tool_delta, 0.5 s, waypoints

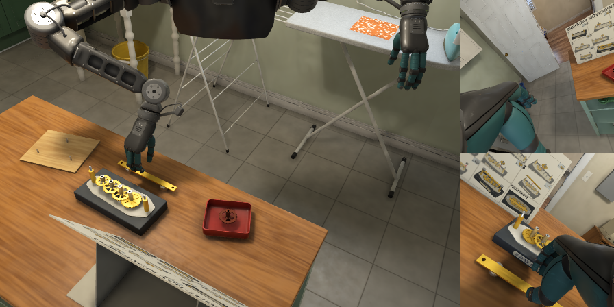R -231 838 849, 0 100 0, -50 0 -86, 30, tips 15 24 124, 23 69 126, 6 69 126, -10 40 66. L 452 528 895, 0 100 0, 3 0 100, 96, tips 15 12 123, 21 -106 124, 4 -106 125, -13 -107 122. Base. Camera 906, 2 68 73, 100 -3 0

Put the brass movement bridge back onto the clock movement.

R501502517495500500490t501508499i500495499m500496499r500500498 L500500500 B500500500
